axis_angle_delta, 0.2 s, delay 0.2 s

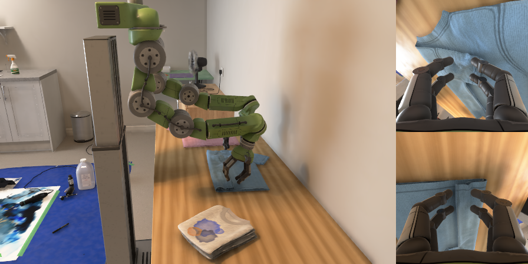R 408 -178 50, -34 0 -94, -94 0 34, 33, tips 19 -25 147, 18 25 147, -18 25 147, -18 -25 147. L 470 123 55, -34 1 -94, 79 -55 -29, 32, tips 19 24 147, 18 -24 147, -18 -24 147, -18 24 146. Base. Camera 117 -1347 688, 11 93 -34, 99 -12 -1

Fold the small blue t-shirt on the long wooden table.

right position: 3.1 0.0 1.0; rotation: -0.01 -1.00 0.00 5.3; gripper: 3.3; thumb: 0.0 0.0 0.0; index: 0.0 0.0 0.0; middle: 0.0 0.0 0.0; ring: 0.0 0.0 0.0
left position: 3.5 -0.7 1.1; rotation: -0.05 -1.00 0.00 5.2; gripper: 3.3; thumb: 0.0 0.0 0.0; index: 0.0 0.0 0.0; middle: 0.0 0.0 0.0; ring: 0.0 0.1 0.0
base: 0.0 0.0 0.0
